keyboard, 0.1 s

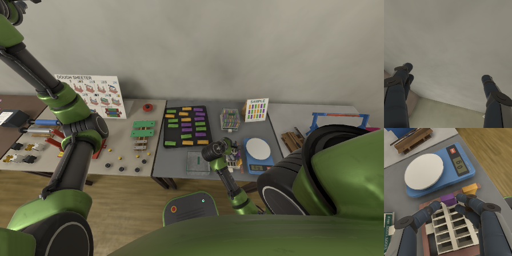R 260 706 283, 67 74 -5, -26 17 -95, 28, tips 0 -24 146, 12 23 147, -12 20 146. L -499 54 508, -39 -28 88, -22 95 21, 126, tips 0 75 145, 12 -74 147, -12 -74 147. Base. Head -14 57. Camera 781, 0 84 54, 100 0 0

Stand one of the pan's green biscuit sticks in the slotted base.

R> z2
